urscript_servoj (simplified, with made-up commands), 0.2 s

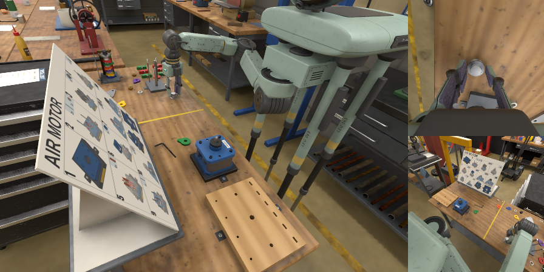R joints 111 101 -79 106 -77 98 73, 483 -397 13, 0 0 -100, 97 24 0, 40. Torso joints 613. Base. Camera 812 504 524, -39 -66 -64, -89 46 7
servoj([1.9404, 1.7550, -1.3740, 1.8464, -1.3391, 1.7090, 1.2658])
rq_move(170)
set_torso([0.613])
set_base([0.000, 0.000, 0.0000])

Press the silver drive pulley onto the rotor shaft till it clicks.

rq_move(255)
